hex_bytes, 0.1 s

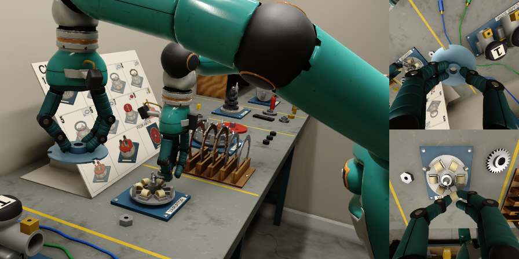R -17 333 747, 1 100 1, 34 -1 94, 8, tips 0 -13 146, 12 14 147, -12 10 147. L -166 224 585, 1 100 0, -86 1 -52, 19, tips 0 19 144, 12 -17 145, -12 -17 145. Base. Camera 406, 3 30 95, 100 -10 0

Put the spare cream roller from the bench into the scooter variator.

7FE7FB80A800800800F62800800800800800800800800800800800800800800800F79800800800800800800800800800800800800
